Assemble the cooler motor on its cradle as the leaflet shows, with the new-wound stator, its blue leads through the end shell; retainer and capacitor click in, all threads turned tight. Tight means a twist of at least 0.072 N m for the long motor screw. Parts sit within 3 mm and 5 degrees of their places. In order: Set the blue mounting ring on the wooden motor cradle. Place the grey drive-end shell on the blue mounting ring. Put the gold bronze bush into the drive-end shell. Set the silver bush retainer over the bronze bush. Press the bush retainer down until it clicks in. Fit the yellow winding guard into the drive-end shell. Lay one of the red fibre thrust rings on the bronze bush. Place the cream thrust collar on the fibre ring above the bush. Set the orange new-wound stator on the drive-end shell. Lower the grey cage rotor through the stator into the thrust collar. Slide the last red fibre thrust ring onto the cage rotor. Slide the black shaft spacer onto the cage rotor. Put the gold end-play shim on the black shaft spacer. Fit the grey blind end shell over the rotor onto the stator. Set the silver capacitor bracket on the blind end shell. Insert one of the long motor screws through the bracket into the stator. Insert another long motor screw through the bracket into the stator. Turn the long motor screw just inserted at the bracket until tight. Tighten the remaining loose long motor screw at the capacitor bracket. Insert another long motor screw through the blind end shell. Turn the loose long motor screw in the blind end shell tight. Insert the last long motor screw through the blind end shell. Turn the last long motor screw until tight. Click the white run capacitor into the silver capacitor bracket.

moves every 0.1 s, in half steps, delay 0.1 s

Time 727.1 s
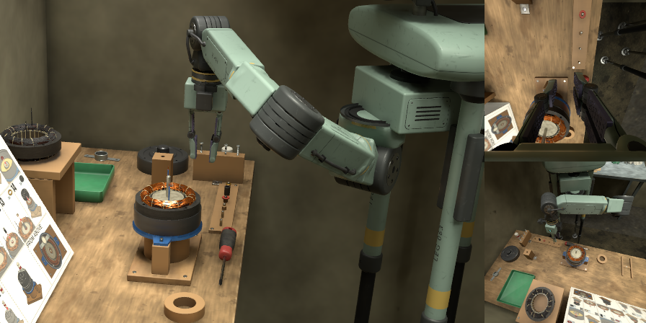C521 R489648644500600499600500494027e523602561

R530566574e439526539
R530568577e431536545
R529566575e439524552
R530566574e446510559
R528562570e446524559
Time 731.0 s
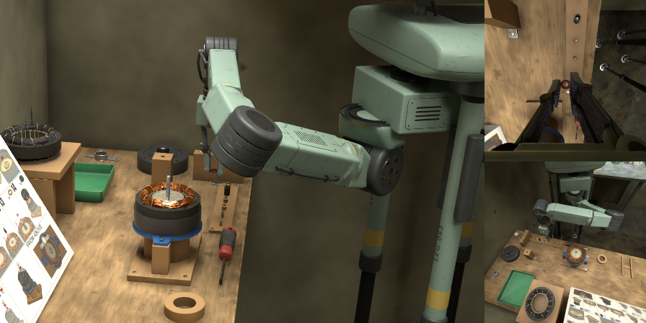C521 R492658654500600501600500494015e509614567

R468436425e557470465
R470438426e557466471
R473442435
R476454446
R480474454e529484486
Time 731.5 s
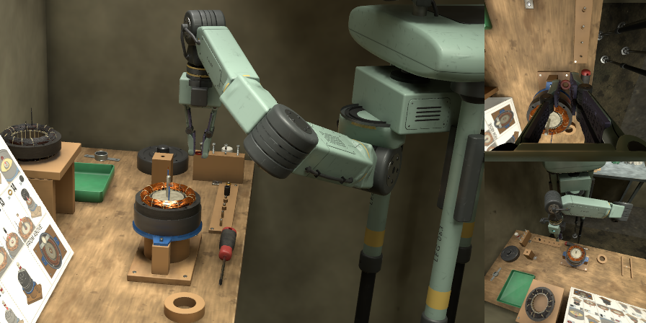C521 R485641635500600501600500494015e522609558

R483492457e538478486
R476498440e537494480
R467500424e534512474
R462500411e546498477
R467502418e540494483
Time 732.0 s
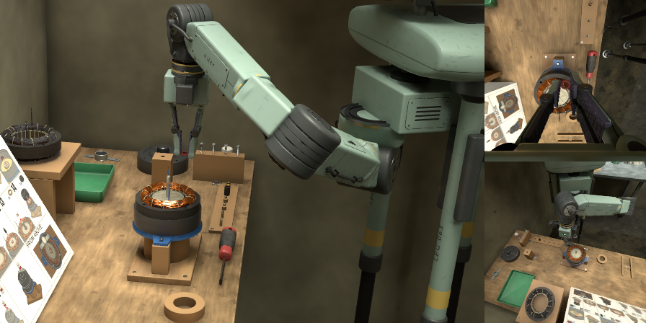C521 R478637619500600500600500494015e531608553

R476506443
R484514467
R492510485499500501500
hold
hold
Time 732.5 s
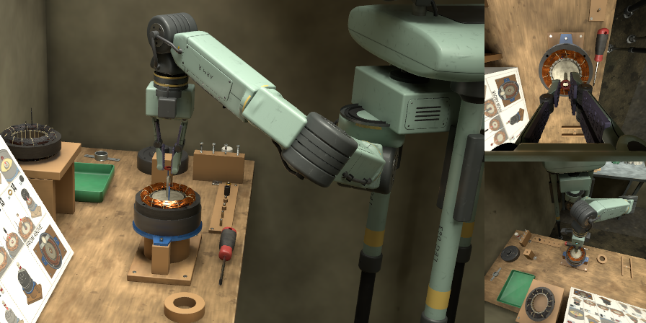C521 R472639605500600500600500494015e537609550

hold
R501512501
R501522501
R500522500
R500516500
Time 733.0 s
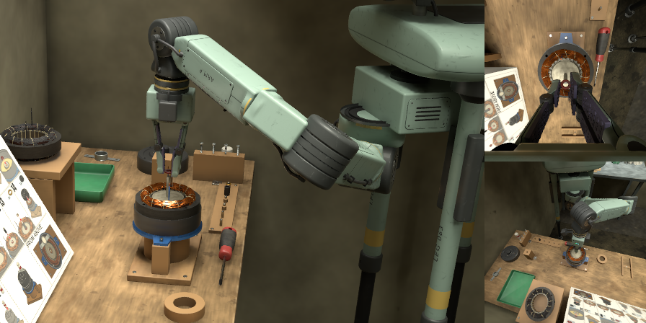C521 R473641606499600500600501494015e537610549

R500508500
hold
hold
R500516500
R500534500
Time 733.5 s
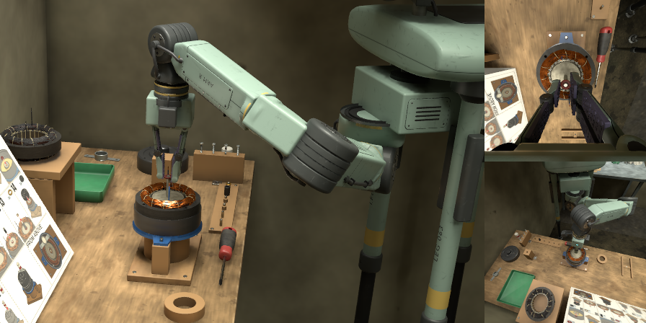C521 R472643606499600500600501494015e537611549

R500540500
R500536500
R500526500
R500516500
R500508500
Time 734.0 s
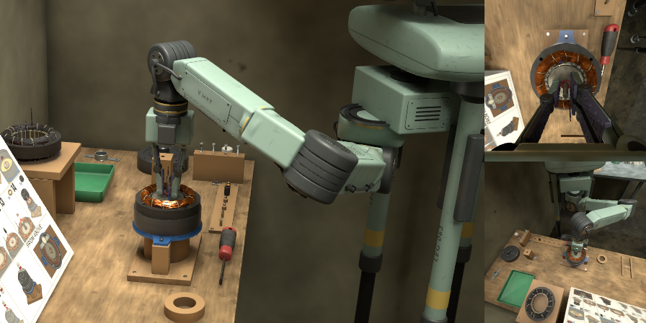C521 R472652605500600500600500494015e537615547

hold
hold
R500500500500500500510
hold
hold
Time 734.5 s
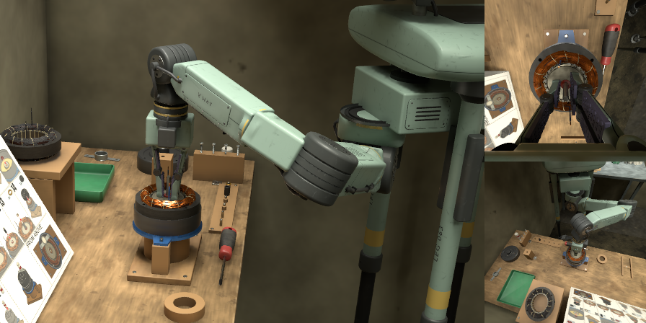C521 R472653606500600500600500494016e537616547

hold
hold
hold
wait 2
R500472500
R500444503
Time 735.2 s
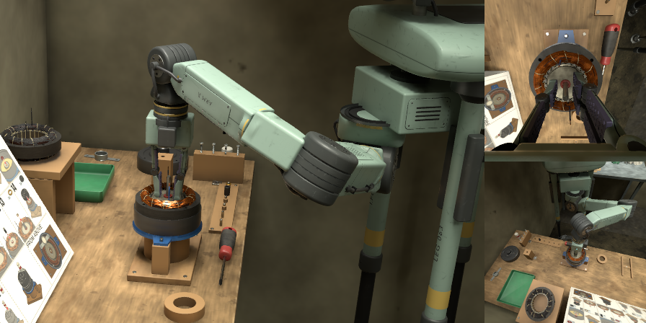C521 R473652605500600500600500494025e537616547

R506430517
R513434533
R522458561
R531482588
R537502602
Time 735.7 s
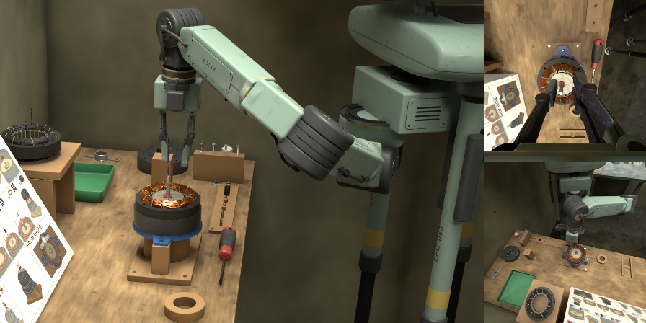C521 R476638615499600500600501494025e535607551

R540514604
R538530600
R537544596e449500535
R535556592e436520534
R532560589e427534539
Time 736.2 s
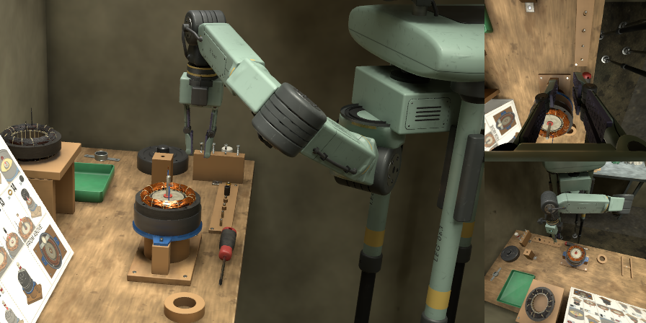C521 R486645642499600499600501494025e524601561

R532562589e424534547
R532562589e434520554
R532562586e433524561
R532560586e429534568
R534562588e437526575
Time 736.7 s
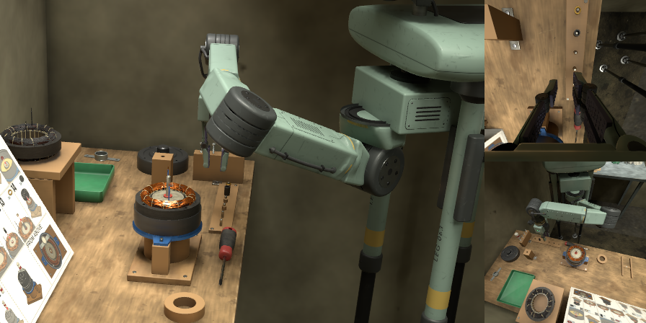C521 R495661666500600499600500494025e505607575

R532560586
R527548568
R518534549
R508516524
hold
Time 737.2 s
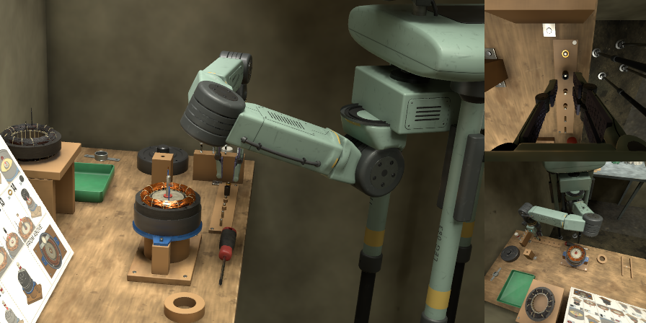C521 R501674684500600499600500494025e492611594

R500500500
hold
hold
hold
R497518500
R496536502
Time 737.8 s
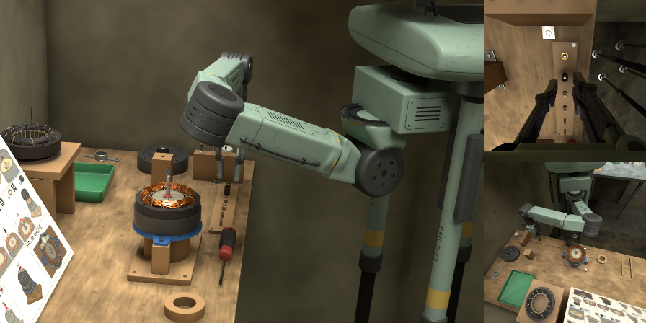C521 R501674684500600500600501494025e492611594

R497538500
R500530500
R500518500
hold
R500500500
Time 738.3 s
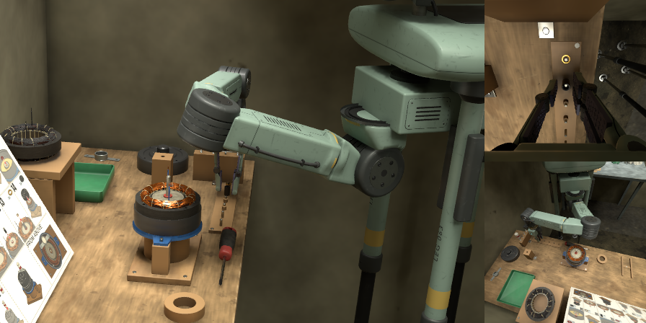C521 R501682684500600500600500494025e491614595

hold
R500500500500500500483
hold
hold
hold
hold
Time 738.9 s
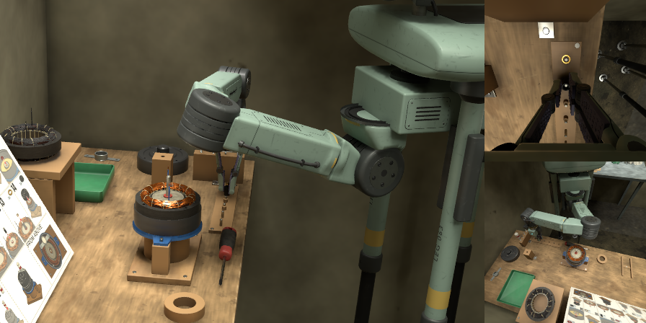C521 R501682684500600500600500494011e491614595

hold
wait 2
R500480500
R500462497
R497456489
R492460479
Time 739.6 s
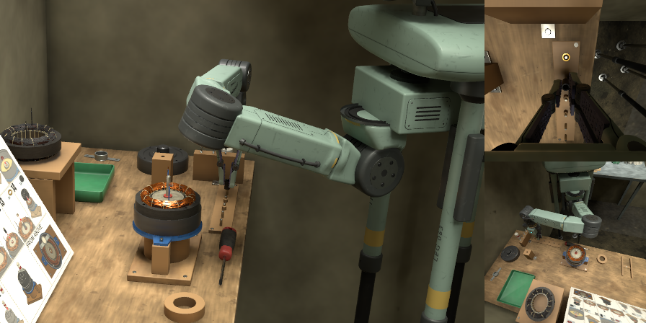C521 R501677684500600500600500494011e491613594

R484454455
R476448435
R473444423
R470442421
R468442419
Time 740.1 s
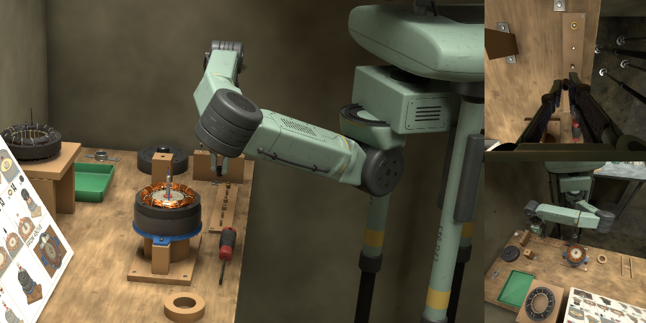C521 R495663669499600501600501494011e500610580

R470440418
R471442419
R470440418
R470442421
R470442418e548488465
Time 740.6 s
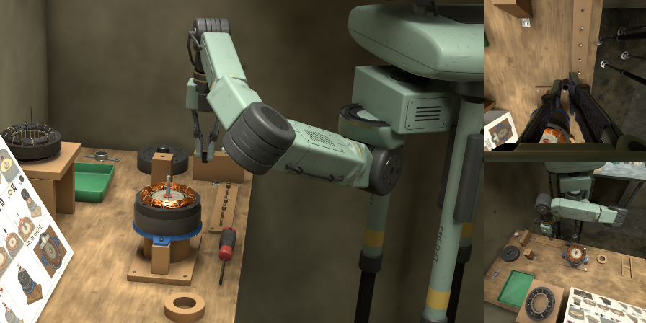C521 R487647647499600501600501494011e513611565

R469448415e555478466
R468456414e552482469
R465470408e558478472
R463484404e555490472
R466494407e541504476
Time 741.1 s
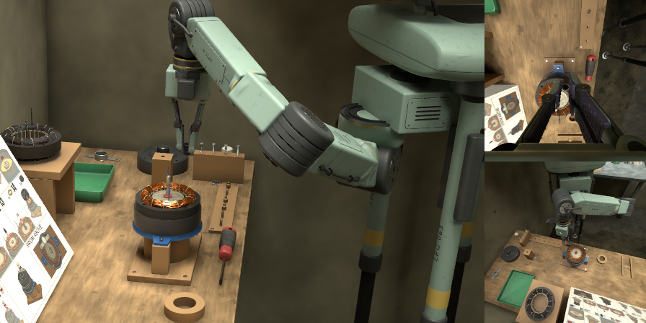C521 R479635623500600501600500494011e527607555

R466500412e544492481
R476506437e535488489
R486510465
R492508485
R497504494
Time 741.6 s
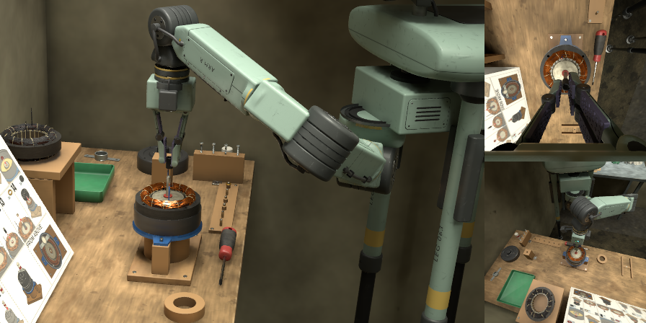C521 R472636606500600501600500494011e537607551

hold
hold
hold
R501510501
R501520501
R500522500
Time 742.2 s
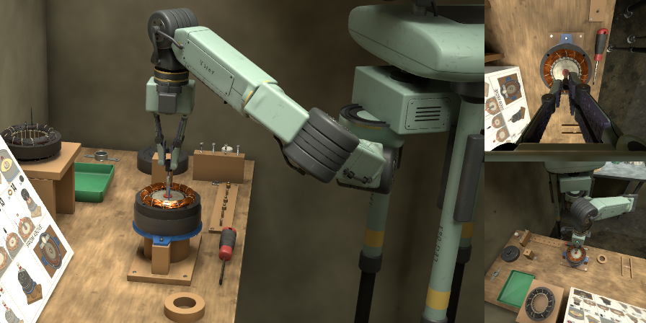C521 R472638606500600500600500494011e537607550

R499516501
hold
R500502500
hold
hold
R500516500
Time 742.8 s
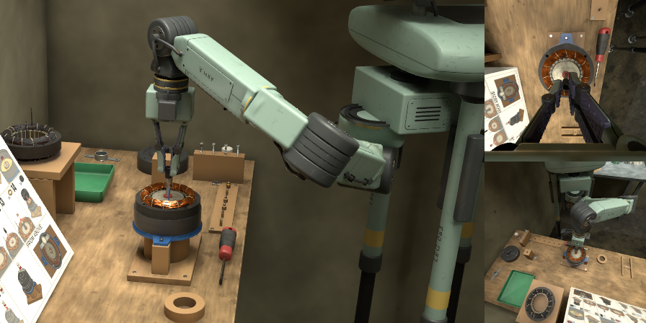C521 R472640606500600500600500494011e537609549

R500532500
R500538500
R500534500
R500526500
R500516500
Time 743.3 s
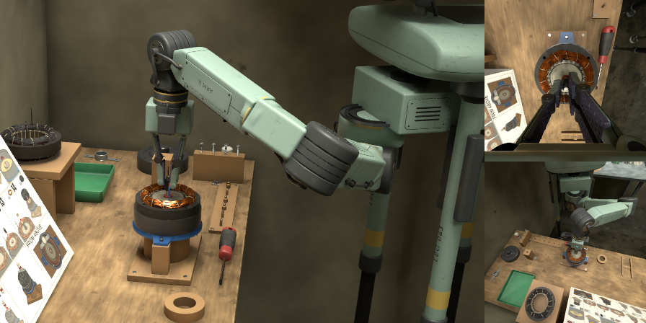C521 R472648606500600500600500494011e537612548

hold
hold
R500502500500500500510
hold
hold
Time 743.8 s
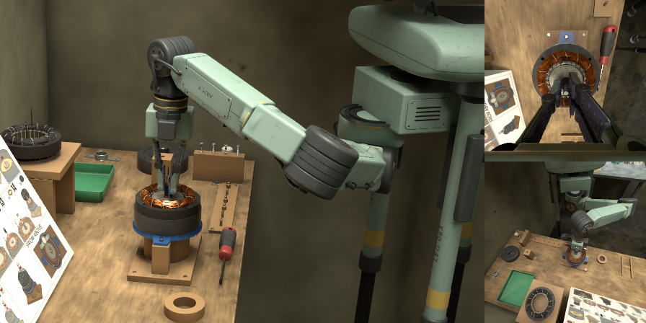C521 R472650606500600500600500494012e537613547

hold
hold
hold
R501472501500500500505
R502446504
R508440524
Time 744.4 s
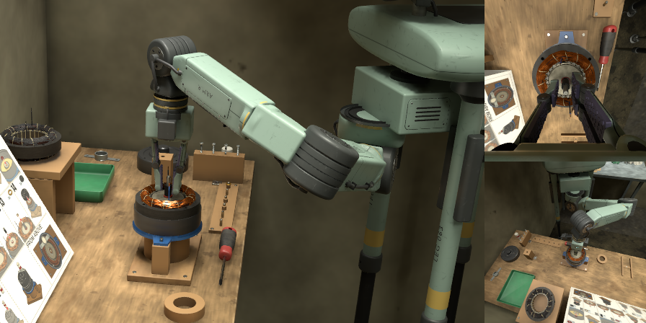C521 R472648606500600500600500494022e537613548

R515452546
R524472571
R532490592
R533506598
R533516601
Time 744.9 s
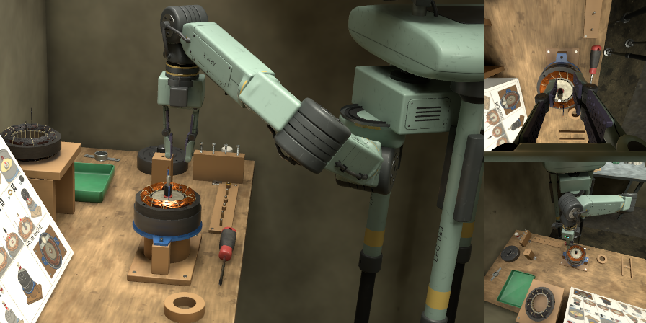C521 R477637620499600500600500494026e533604554

R532530595e450496533
R532542592e439514534
R531550591e437516540
R529554589e430530541
R529556589e431526548
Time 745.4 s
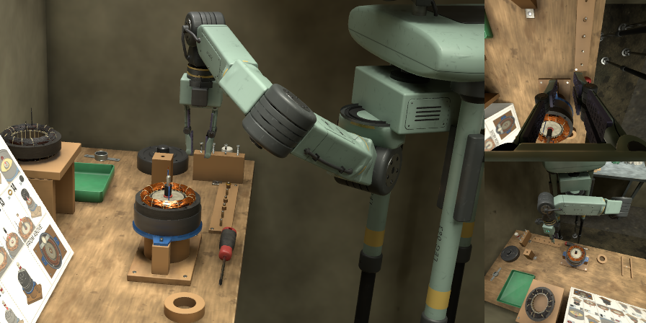C521 R486646646500600499600500494026e519602564

R529556589e437516557
R531554588e433526564
R529554586e435528568
R528554585e447514573
R529554586e451510580
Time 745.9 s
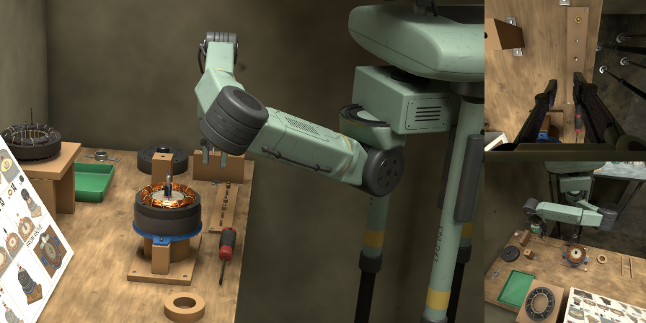C521 R494661670500600499600500494026e500609581

R531554588e446534586
R526552584e450542587
R520542567
R516528547
R508514524
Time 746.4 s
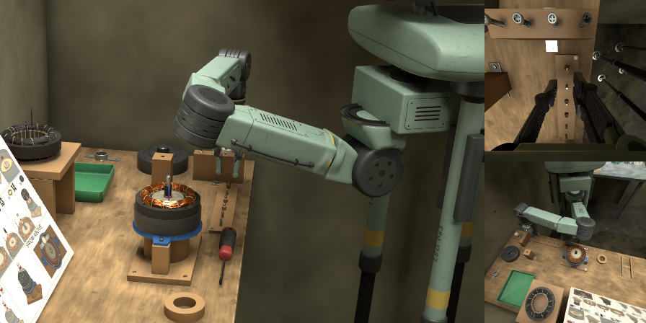C521 R501675692500600499600500494026e488615603

hold
hold
hold
hold
R497514500
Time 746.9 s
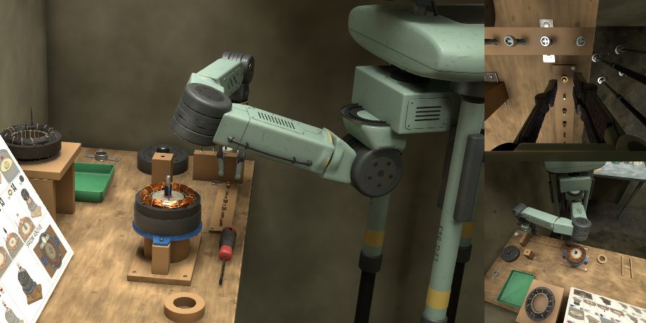C521 R502677695500600500600500494026e487615606

R494528500
R497532500
R500524500
R500514500
hold
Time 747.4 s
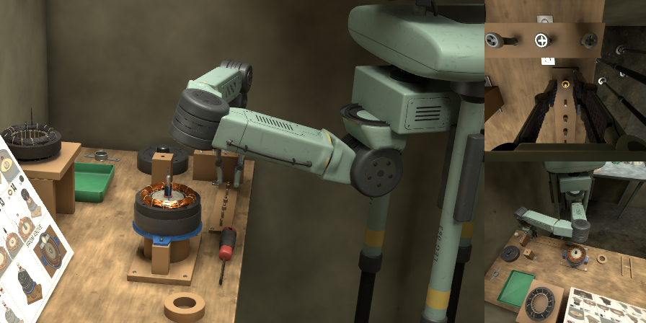C521 R502682695500600500600500494026e486618606

hold
hold
R500500500500502500482
hold
hold
hold
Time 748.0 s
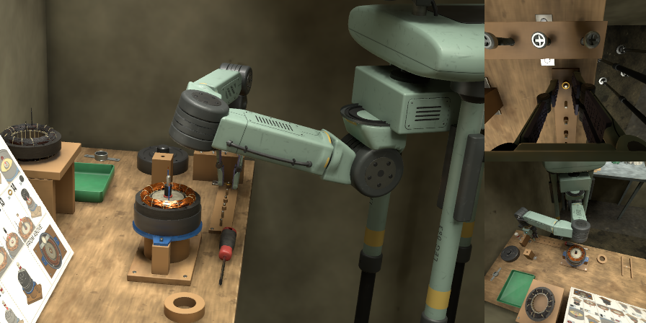C521 R502683695500600500600500493018e486618606

hold
hold
hold
hold
R498482496
R495464487
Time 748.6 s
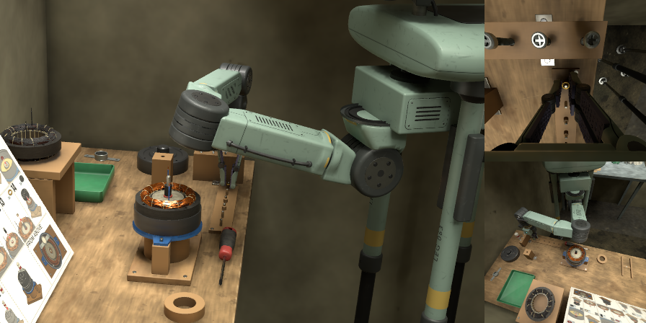C521 R502683695500600500600500493011e486618606

R489454465
R480452441
R474450422
R471446416
R472444415
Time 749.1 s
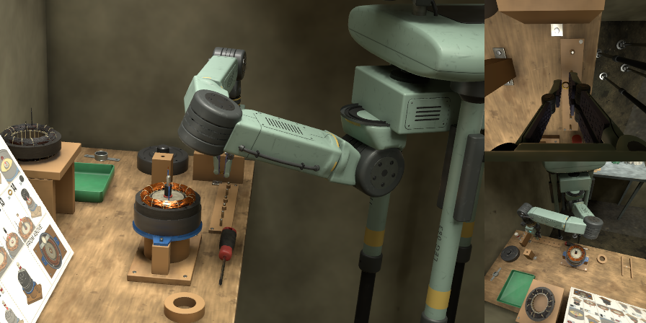C521 R497670681500600501600501493011e491615593

R472444415
R471444414
R469444412
R469444412
R471444414e560478446
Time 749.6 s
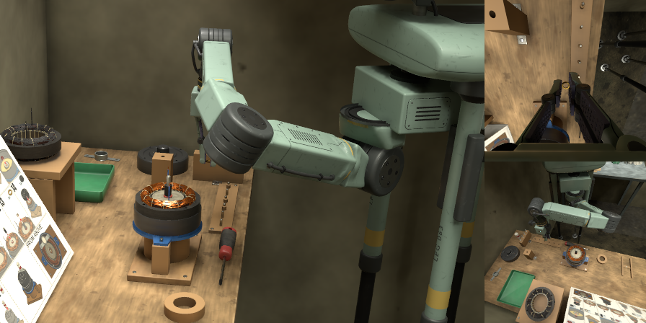C521 R489654657499600501600501493011e504614572

R471444416e562470453
R472444415
R474450422e545488468
R476458432e550472475
R481472444e540476483
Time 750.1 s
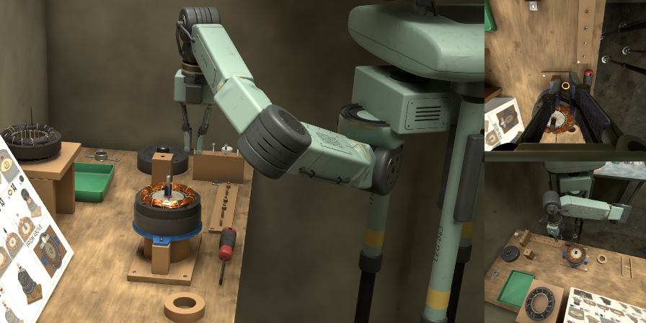C521 R482640635500600501600500493011e519610560

R482488454
R478498439
R471500419e547498472
R471502411e554492474
R472502412e540504477
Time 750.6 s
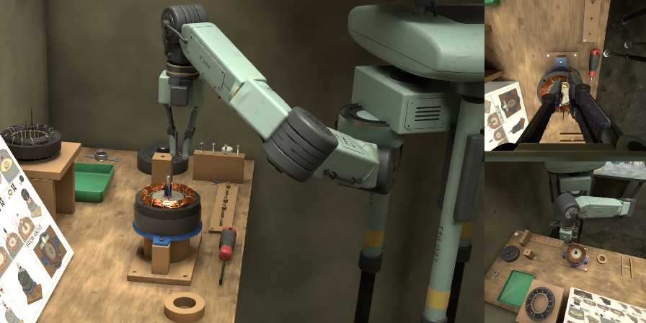C521 R476637617500600501600500493011e529608553

R479510437e530502485
R487516464e528486493
R495510485e517484499
hold
hold
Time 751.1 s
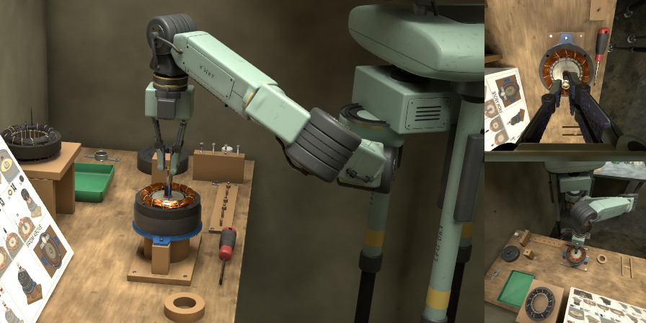C521 R472640605500600500600500493011e538607550

hold
hold
R501512501500498500500
R501522501
R500522500
R500514500
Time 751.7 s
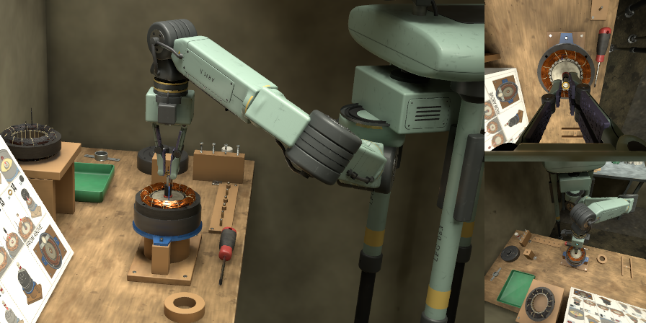C521 R472643606500600500600500494011e538608549

R501508501
hold
hold
hold
R500508500
R500516500
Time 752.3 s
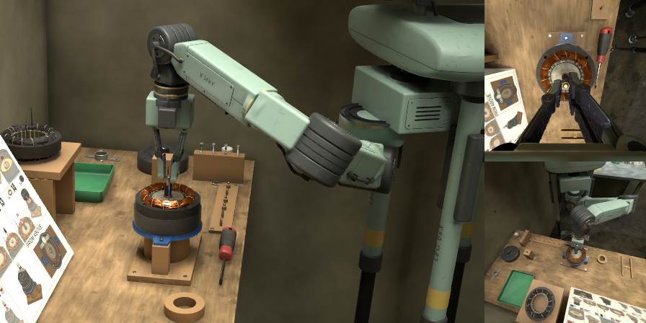C521 R472644606500600500600500494011e538609549

R500518500
R500512500
R500506500
hold
hold
R500500500500500500510
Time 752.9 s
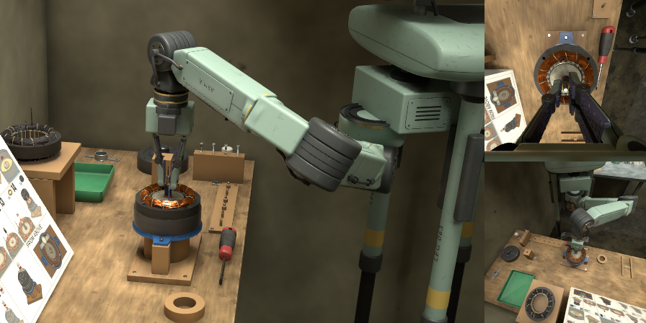C521 R472647606500600500600500494011e538610548

hold
hold
hold
hold
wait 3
R499476504500500500521
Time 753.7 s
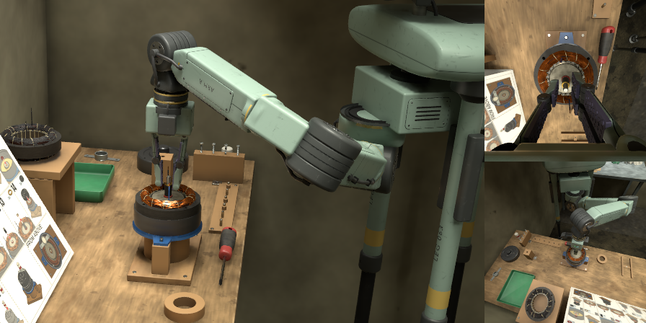C521 R472647606500600500600500494021e538610548

R498452511500502500500
R496450534500508500500
R494466560500516500500
R491482584500520500500
R490494600500524500500
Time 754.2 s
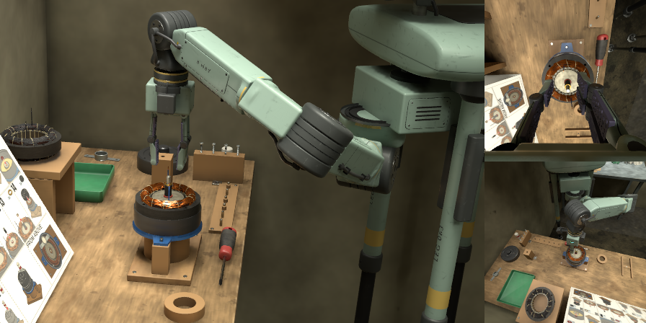C521 R471638613500600500599500488042e533605553

R488504605500526500500
R489510604500526500500
R490516600500524500500
R490522602501524501500
R489528601501524501500
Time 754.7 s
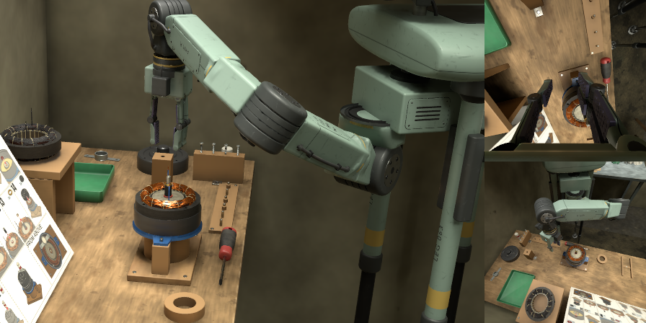C521 R469639641500600499594499465042e515602567

R489530598501524501500
R490532600501526501500
R490532600500526500500
R490530600501524499500
R489530598501524501500
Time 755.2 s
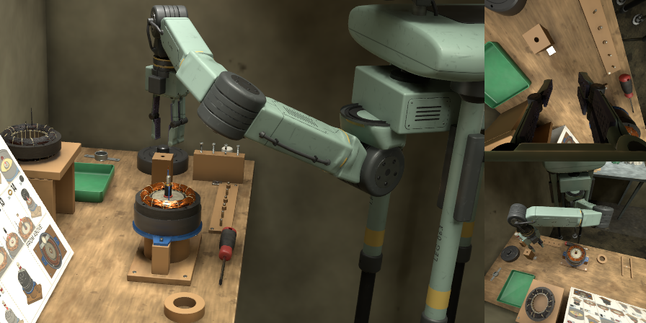C521 R466647668500600499583499444042e499604587

R489532601501524501500
R490530600501524501500
R490530600501524501500
R489532601501524501500
R489534598501524501500
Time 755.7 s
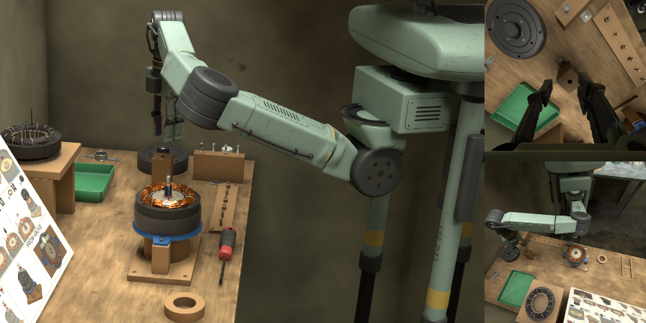C521 R463655695500600499568499427042e488608610

R487534597501524501500
R489534598501524501500
R490534591501522501500
R490528573501518501500
R492522553501514501500
